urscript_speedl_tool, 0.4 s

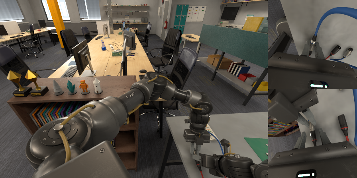R 322 599 301, -13 80 59, 97 22 -8, 45. L 319 619 347, 4 95 -31, 99 -7 -8, 18. Base. Camera 642, 0 54 84, 100 0 0

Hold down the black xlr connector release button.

speedl(in_tool([-0.009, -0.006, 0.012, 0.00, 0.00, 0.00]), a=5) # right
rq_move(152) # right
speedl(in_tool([-0.007, -0.001, -0.022, -0.44, -0.01, 0.14]), a=5) # left
rq_move(255) # left
set_base([0.000, 0.000, 0.000])
